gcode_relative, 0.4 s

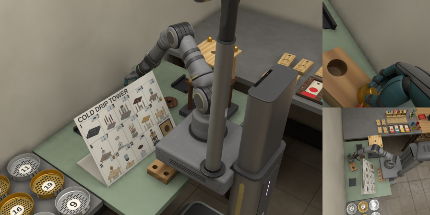R 564 -125 67, 0 0 -100, 97 25 0, 12, tips 13 28 104, 20 52 105, 5 53 105. Base. Camera -516 1022 1237, 48 -61 -63, -79 -61 -1

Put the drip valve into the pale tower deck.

G91 G1 X-0.1 Y0.3 Z15.0 A0.0 B0.0 C0.0 S0.0
M100 (thumb) 1.1 7.8 -4.1
M100 (index) -0.6 -4.2 -1.6
M100 (middle) -0.7 -5.6 -2.4
